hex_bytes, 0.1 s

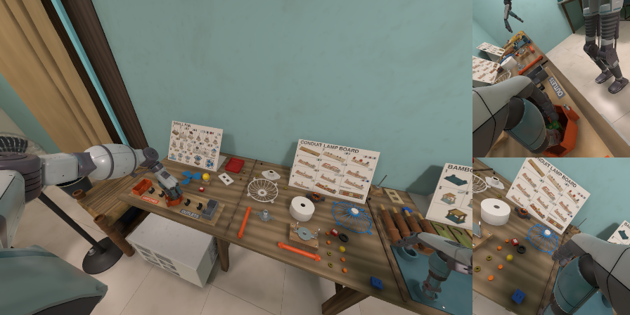R 556 561 193, -2 100 -7, 34 7 94, 119, tips 21 -14 152, 30 130 154, 6 130 154. L -354 700 583, 2 100 1, -91 1 41, 14, tips 22 -39 153, 33 -75 154, 9 -73 154. Base. Camera 1552, 0 60 80, 100 0 0

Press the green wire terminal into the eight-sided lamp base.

800800800800800800000800800800800800800800800800800800800800800800E02800800800800800800800800800800800800
